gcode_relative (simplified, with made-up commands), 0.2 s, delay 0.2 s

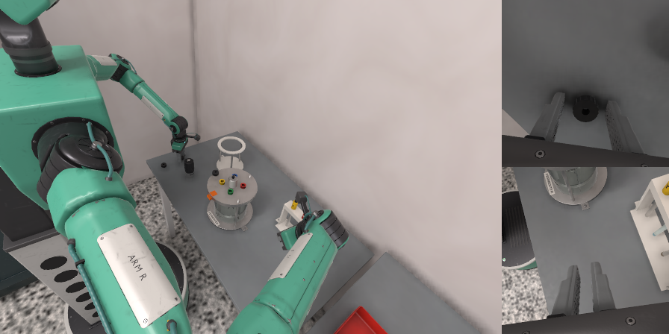R 489 -435 274, 4 50 -86, 100 -8 0, 13. L 440 320 17, -1 0 -100, -66 -75 0, 47. Base. Camera 132 -666 895, 47 57 -67, 83 -54 12

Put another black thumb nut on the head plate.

T2 G91 G1 X-0.1 Y0.0 Z0.0 A-0.1 B-0.4 C0.0 S13.5
